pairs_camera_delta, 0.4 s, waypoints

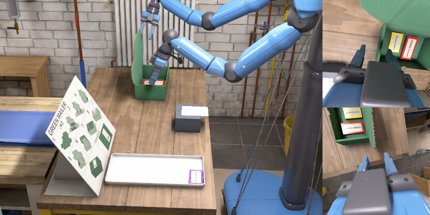R -86 -384 2238, -29 96 5, -96 -28 -4, 45. L -39 -136 1969, -36 78 51, 11 -51 86, 61. Base. Camera 1008, 0 -86 -51

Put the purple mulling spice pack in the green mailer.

R: position x=+0 y=+0 z=+0 rotation rx=+0.1 ry=+0.0 rz=+0.0 | L: position x=+36 y=+83 z=-140 rotation rx=-0.8 ry=-18.6 rz=-5.1 | base forward=+0 left=+0 turn_left=+0.0
